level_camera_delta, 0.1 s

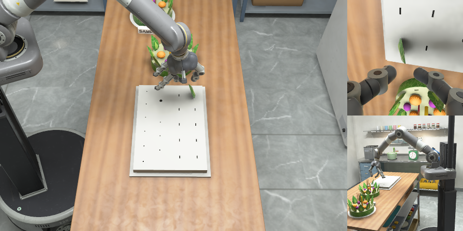R 70 1155 1057, 18 96 21, -98 19 0, 26, tips 0 -26 176, 30 119 162, 0 23 178, -30 124 157. Base. Camera 1293, 1 80 60, 100 -1 0

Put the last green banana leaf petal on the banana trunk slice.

R503512501500500500501t500499500i500506494m500500500r500499501
